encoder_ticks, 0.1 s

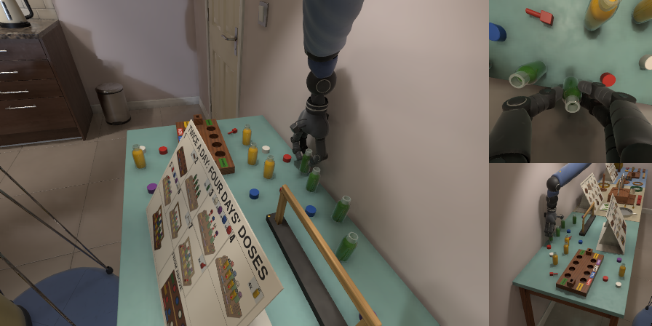R joints 97 33 -125 78 -58 7 58, 920 -325 70, 9 -3 -100, 20 98 -1, 25, tips 0 -24 176, 15 22 177, -15 25 178. Torso joints 762. Camera 337 -680 543, 51 59 -62, 79 -62 6
3155,2420,621,2931,1389,2129,2711,25,0,-24,176,15,22,177,-15,25,178,762

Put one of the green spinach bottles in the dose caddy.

3176,2415,637,2977,1364,2120,2760,10,0,-9,170,15,11,174,-15,10,174,759
